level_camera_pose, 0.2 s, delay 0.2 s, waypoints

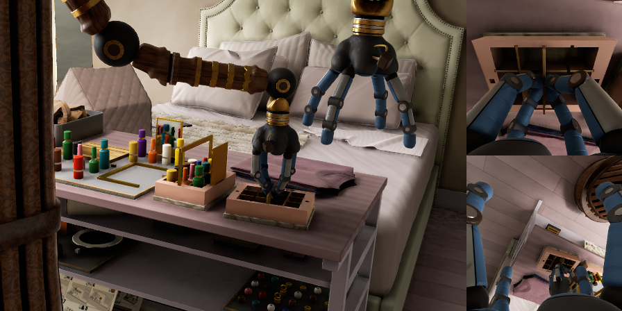R 255 227 1095, 0 100 0, -77 0 64, 195, tips 0 -110 179, 109 0 179, 0 109 179, -109 0 179. L 135 479 1446, 1 100 1, -87 1 -49, 3, tips 0 11 177, 11 -1 177, 1 -11 177, -10 1 177. Base. Camera 553, 2 26 96, 100 -6 0
R564557524500600500423500564195t500500500i500500500m500500500r500500500 L534620612501600501413501451003t500500500i500500500m500500500r500500500 B500500500

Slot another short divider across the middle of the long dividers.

L534622612502600500413501451000t500494496i488502492m498512493r510498494
